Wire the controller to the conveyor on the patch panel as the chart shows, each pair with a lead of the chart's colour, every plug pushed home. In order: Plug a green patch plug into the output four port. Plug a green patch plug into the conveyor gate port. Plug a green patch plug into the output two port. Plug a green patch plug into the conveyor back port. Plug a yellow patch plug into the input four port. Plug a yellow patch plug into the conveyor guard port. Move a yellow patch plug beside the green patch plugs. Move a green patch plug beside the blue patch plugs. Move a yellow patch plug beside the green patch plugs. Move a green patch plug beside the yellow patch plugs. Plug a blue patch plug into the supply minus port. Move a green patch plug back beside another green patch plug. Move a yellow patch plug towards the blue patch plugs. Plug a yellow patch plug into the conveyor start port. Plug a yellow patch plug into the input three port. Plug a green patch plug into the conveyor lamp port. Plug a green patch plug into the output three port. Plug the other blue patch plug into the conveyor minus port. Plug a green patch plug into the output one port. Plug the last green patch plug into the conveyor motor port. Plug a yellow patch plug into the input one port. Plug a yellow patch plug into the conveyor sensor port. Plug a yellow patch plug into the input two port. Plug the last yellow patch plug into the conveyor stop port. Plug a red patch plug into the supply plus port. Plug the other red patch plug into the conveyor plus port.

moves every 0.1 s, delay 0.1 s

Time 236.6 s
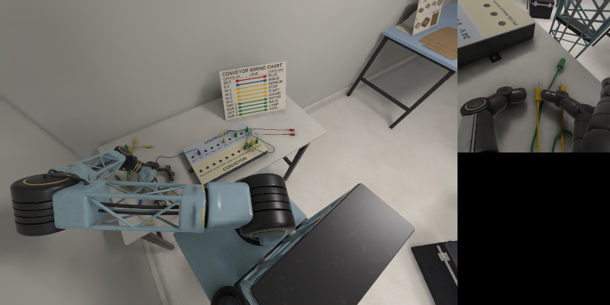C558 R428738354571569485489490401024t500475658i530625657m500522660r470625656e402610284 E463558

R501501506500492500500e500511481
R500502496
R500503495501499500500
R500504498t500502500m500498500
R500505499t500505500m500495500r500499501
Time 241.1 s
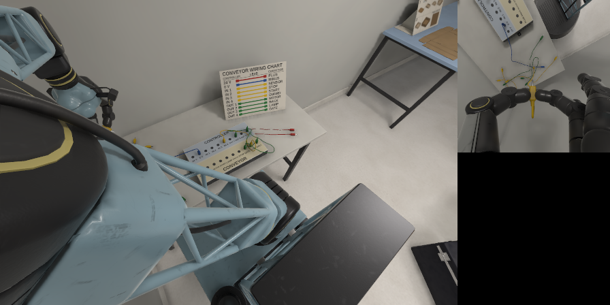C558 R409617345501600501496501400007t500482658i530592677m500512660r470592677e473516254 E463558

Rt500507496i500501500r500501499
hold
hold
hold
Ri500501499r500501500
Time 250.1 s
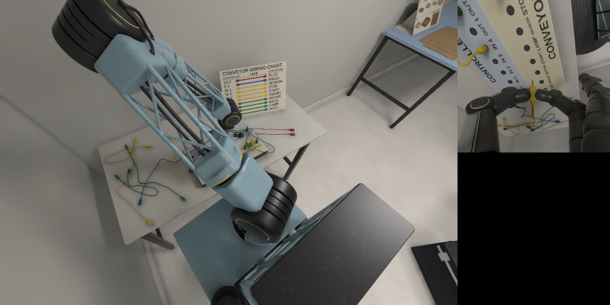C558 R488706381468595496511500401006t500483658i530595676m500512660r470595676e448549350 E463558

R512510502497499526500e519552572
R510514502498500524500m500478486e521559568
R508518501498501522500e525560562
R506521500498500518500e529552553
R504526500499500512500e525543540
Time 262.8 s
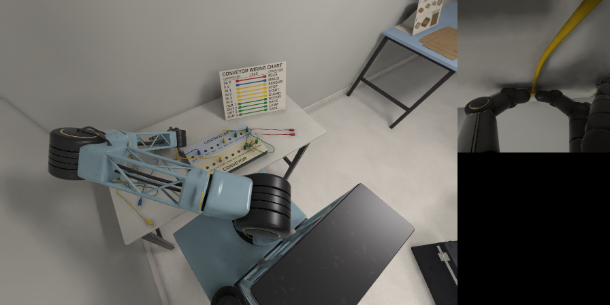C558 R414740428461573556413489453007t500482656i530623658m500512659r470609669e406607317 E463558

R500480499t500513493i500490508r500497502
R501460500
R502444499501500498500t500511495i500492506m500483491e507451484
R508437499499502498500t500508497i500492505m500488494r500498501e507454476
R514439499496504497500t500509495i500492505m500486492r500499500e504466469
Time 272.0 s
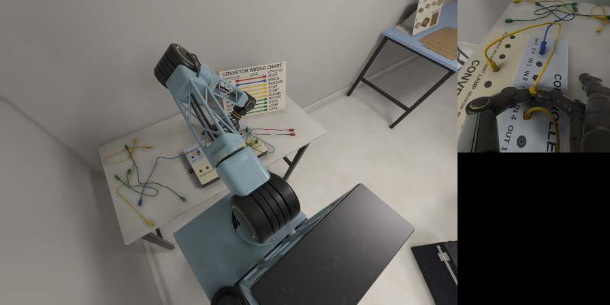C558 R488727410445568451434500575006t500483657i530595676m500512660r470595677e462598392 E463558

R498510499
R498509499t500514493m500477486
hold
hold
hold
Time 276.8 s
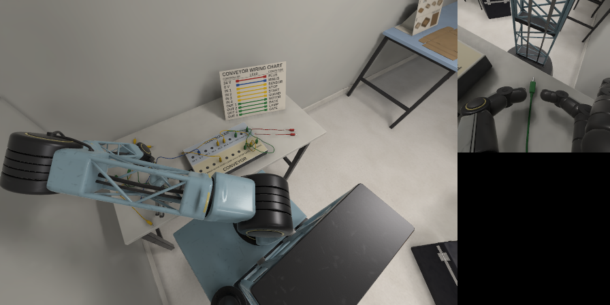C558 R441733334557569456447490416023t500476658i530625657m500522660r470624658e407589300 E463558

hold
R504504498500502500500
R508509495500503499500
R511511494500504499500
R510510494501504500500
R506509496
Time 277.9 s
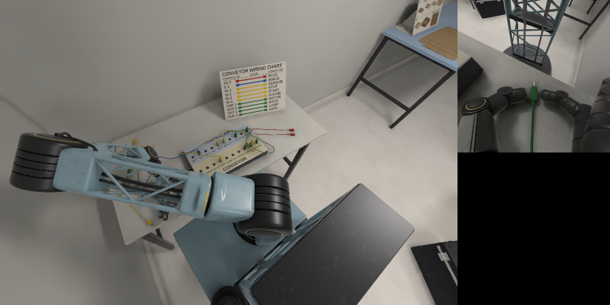C558 R446740332554569453443489419020t500477658i530625657m500520660r470625657e406594303 E463558

R499504500t500504500m500495500
Rm500495500
Rt500502501m500495500
Rt500503501m500495500
Rt500499500m500499499
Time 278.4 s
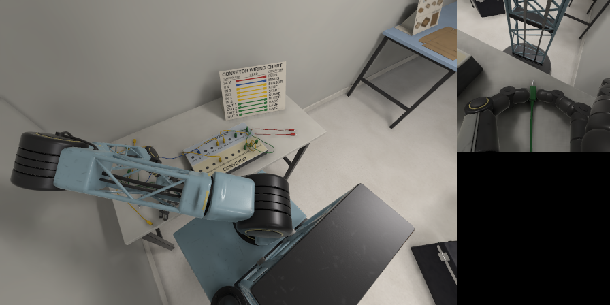C558 R446740332554569453443489419010t500481658i530625657m500514661r470626656e406594303 E463558

Rt500504498i500498502m500491495r500497503
Rt500509495i500494505m500483489r500494506
Rt500513493i500491508m500478486r500490509
Ri500492507m500480487
Rt500514493i500492506m500479487r500490509
R500502500i500492506
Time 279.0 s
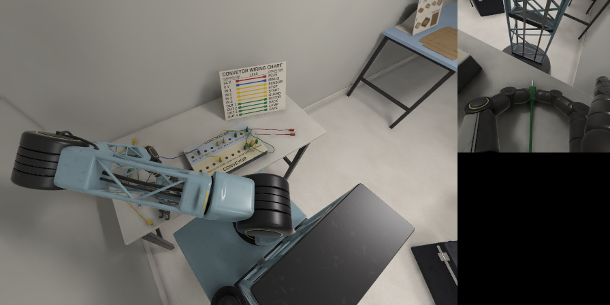C558 R445740332553570452443488419007t500482656i530617664m500512659r470624658e406594304 E463558

R500494500503500498500i500494504r500490508
R500484501504499499500i500498501r500489509
R494470506505499500500r500488509e506473485
R485459512505498502500t500512494i500502499m500480489e511462486
R475446522505497504500t500510495i500503498m500484491
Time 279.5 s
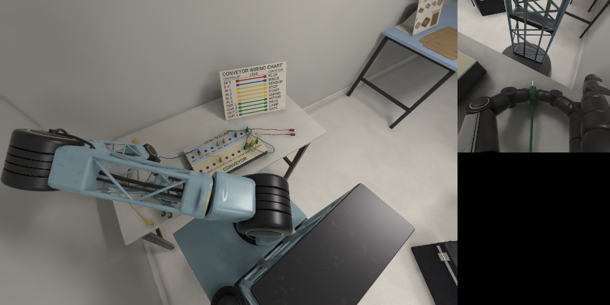C558 R444732333553572455444490418007t500482657i530604673m500512659r470610669e409582300 E463558

R467438529506496506500t500511494m500481489r500498501
R457433537506495506500t500513493i500503498m500479487r500498501
R451433543506495506500m500478486r500498501
R447434548505495506500r500496502
R447433549505495507500
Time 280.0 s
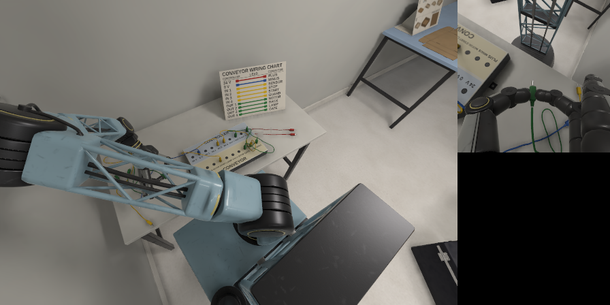C558 R423699351547582467451493413007t500482657i530605672m500512660r470606671e419560295 E463558

R447433549505495507500r500496502e514478512
R447433549505495507500r500496502e512483516
R447433550504495507500e509490520
R448434550504495507500t500513492r500496502e506497525
R450437548504495507500e504501528
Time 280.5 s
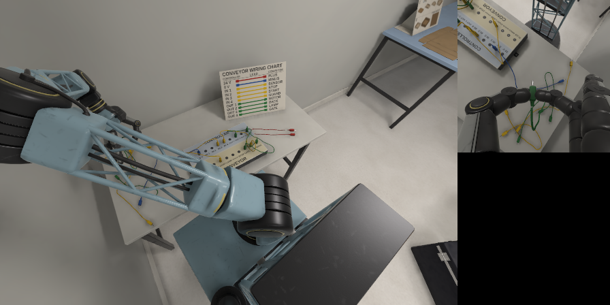C558 R395665377538590478460495409007t500482657i530605672m500512660r470600674e425553304 E463558

R453440546503495506500e498511527
R458439543503495506500e496515527
R462437539503495506500
R470434531503495507500
R479434524503495507500
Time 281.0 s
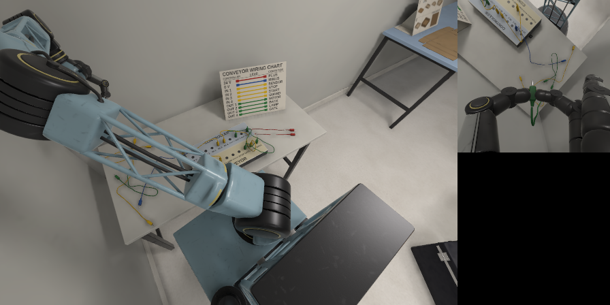C558 R373632398530594487469497405006t500482657i530605672m500512660r470598675e425558319 E463558

R488440515502496506500
R494449507501496504500
R499460503501497503500
R500470501
R501483500500500501500m500479487r500498500
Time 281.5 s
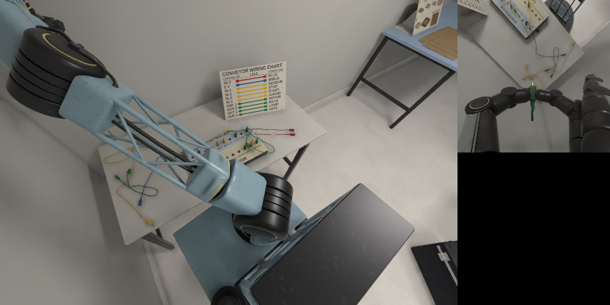C558 R368605404523597492475498403006t500482657i530605672m500512660r470598675e430554325 E463558

R500494501500500501500t500510495i500502499m500484491r500498501
Rt500510494m500483490r500497501
Rt500507496i500501499m500488494r500496501
Rt500506497m500490495r500497501
Rr500499500
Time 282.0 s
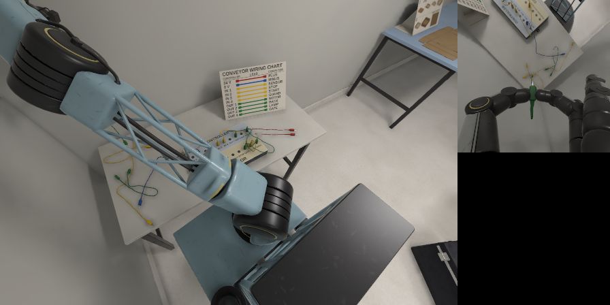C558 R368602404522597492475498403007t500482657i530606672m500512660r470593677e430554326 E463558

Ri500498501r500501500
Ri500497502
hold
hold
hold
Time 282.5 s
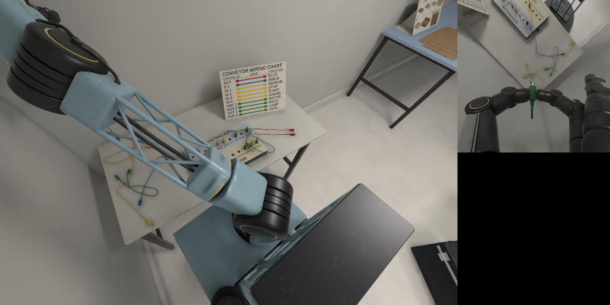C558 R368602404522597492475498403007t500482657i530604673m500512660r470594677e430554326 E463558

Ri500501499r500501499
hold
hold
Ri500498501
hold
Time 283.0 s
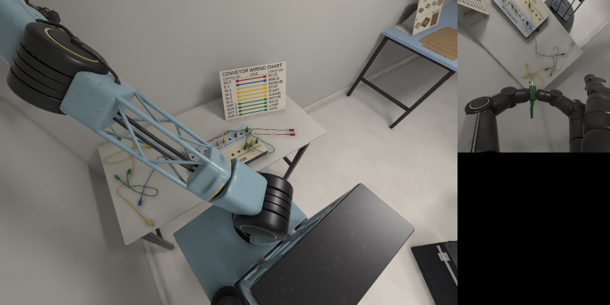C558 R368602404522597492475498403007t500482657i530604672m500512660r470594676e430554326 E463558

hold
Ri500497501
hold
hold
Ri500496502
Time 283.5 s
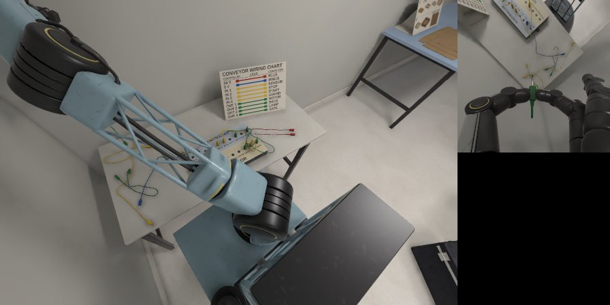C558 R368602404522597492475498403007t500482657i530600674m500512660r470595676e430554326 E463558

hold
hold
hold
hold
hold
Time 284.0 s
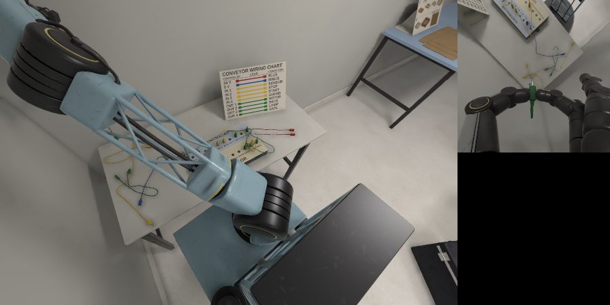C558 R368602404522597492475498403007t500482657i530596676m500512660r470595676e430554326 E463558

hold
hold
hold
hold
hold
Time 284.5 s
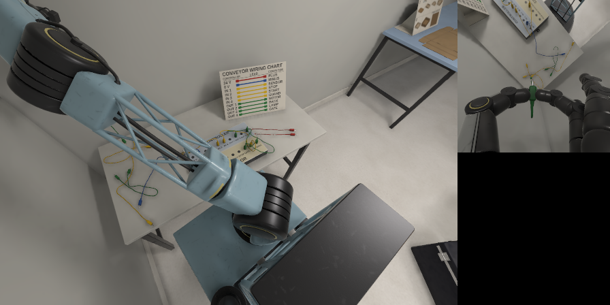C558 R368602404522597492475498403007t500482657i530596676m500512660r470595676e430554326 E463558

hold
hold
hold
hold
hold
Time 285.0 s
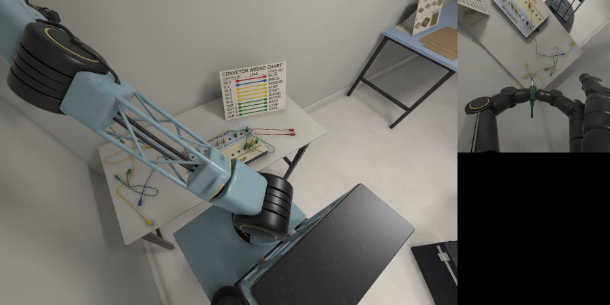C558 R368602404522597492475498403007t500482657i530596676m500512660r470595676e430554326 E463558

hold
hold
hold
hold
hold
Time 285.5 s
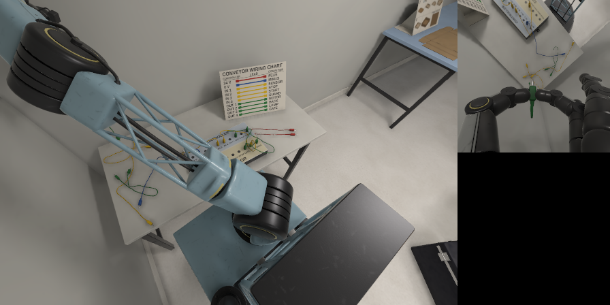C558 R368602404522597492475498403007t500482657i530596676m500512660r470595676e430554326 E463558

R502500501
R507500503
R514500505
R523499508500499500500
R530498510
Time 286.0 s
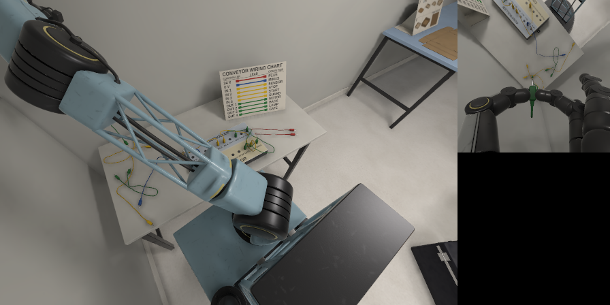C558 R372602405522597492475498403007t500482657i530596676m500512660r470595676e432550324 E463558

R539499514500499500500t500508496i500499500m500488494
R545499516500499500500t500509495m500486492e518476492
R548499518501498501500t500511494i500499500m500484490e518476493
R549499519501497501500t500512493m500481489e511484491
R548500518501497500500t500513492m500479487e506490491
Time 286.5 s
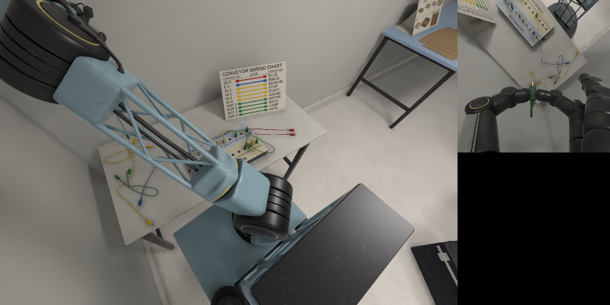C558 R393602414521597493478497402007t500482657i530595676m500512660r470595676e439540319 E463558

R547500518501497500500e502495492
R548498519501497500500m500479487e505494496
R549499519501497500500t500513492e504495499
R548499519501497500500e503496500
R546500518501497500500e504496502
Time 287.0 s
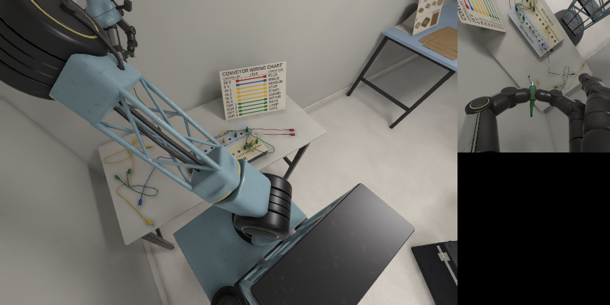C558 R418602423520598495484498401006t500482657i530595676m500512660r470595676e442537318 E463558

R541499516501497500500e500501503
R535500515501497500500e499503503
R526508511500496500500e499502503
R518517508500496500500
R511529505501497501500
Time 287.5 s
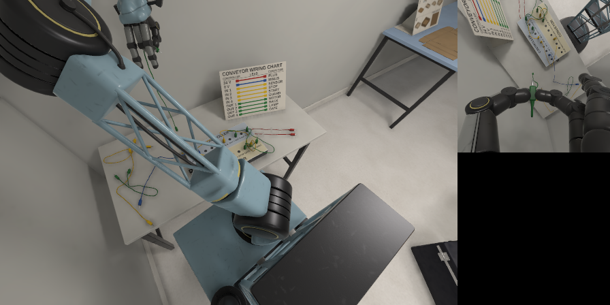C558 R436604431519598496490498401006t500482657i530595676m500512660r470595676e443537319 E463558

R504538502501497501500
R504549498501497500500
R508557494501497500500
R514561488501497501500
R520561483501496501500
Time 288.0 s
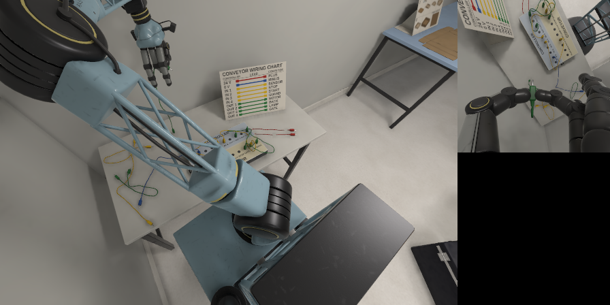C558 R440628430519598498496499400006t500482657i530595676m500512660r470595676e438540318 E463558

R525561478500496501500
R529561475500497501500
R531560473501497501500
R532560472501497501500
R532560472501497501500e501501505
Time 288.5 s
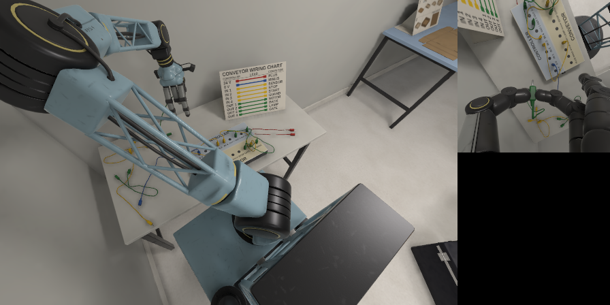C558 R454661419517599500502499400006t500483657i530595676m500512660r470595676e436542315 E463558

R532561472500497501500e501503511
R531561472500497501500e500506516
R531559472500497500500e501507521
R531552471500497500500e505504522
R532543471500497501500e508501522
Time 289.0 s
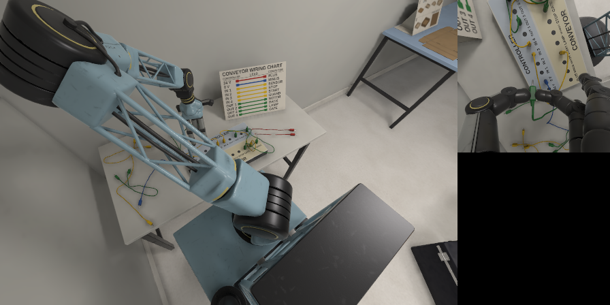C558 R471693404516599501508499400006t500483657i530595676m500512660r470595676e437545324 E463558

R532531471e513496521
R530522471500499501500e517491519
R527511474500499500500e519488514
R523503479500499500500e517487508
R516500484500499500500
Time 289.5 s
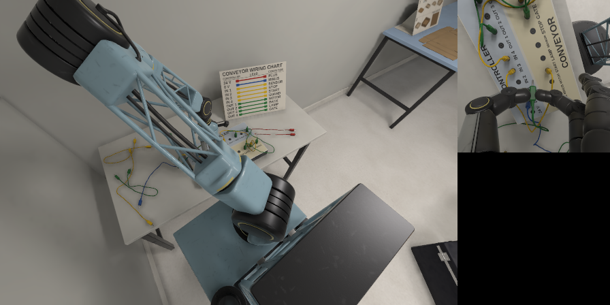C558 R486706390514599502511500401006t500483657i530595676m500512660r470595676e445540333 E463558

R511500489t500511494i500498501m500483491r500498501
R506500494t500507496i500496501m500489495r500496502
Rt500506497i500498501m500491496r500498501
hold
Ri500502499m500490495r500501500
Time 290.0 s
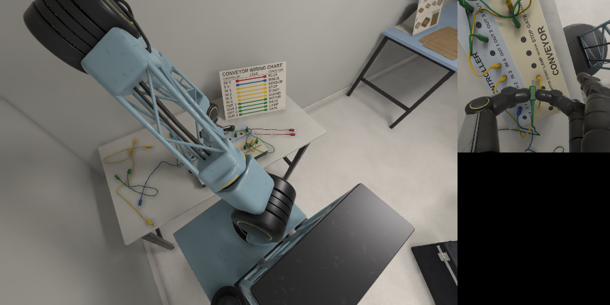C558 R490706386514599502511500401007t500482657i530592677m500513661r470592677e448538334 E463558

hold
hold
Rt500506496i500501500r500501499
hold
hold
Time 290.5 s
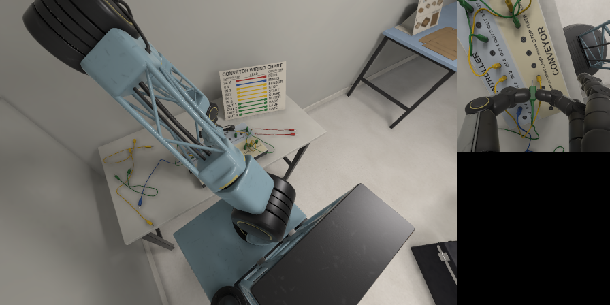C558 R490706386514599502511500401007t500482657i530594676m500513661r470593677e447538334 E463558

R504499500499500506500e517492513
R508498500498500511500e533486525
R512498501498500515500t500507496m500489494e541485532
R511498501498500517500t500508495m500487492e539490532
R511498500498500518500t500510494i500501500m500483490e533498533
